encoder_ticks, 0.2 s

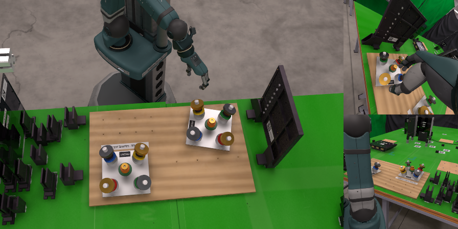R joints -85 -4 111 36 0, 86 475 236, 0 0 -100, 8 100 0, 60, tips 15 9 124, 21 84 126, 4 84 125. Torso joints 486. Base. Camera 822 881 1448, -40 -27 -88, -65 76 6
1080,1999,3313,2461,2045,60,15,9,124,21,84,126,4,84,125,486,0,0,2048

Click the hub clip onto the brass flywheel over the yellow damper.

done
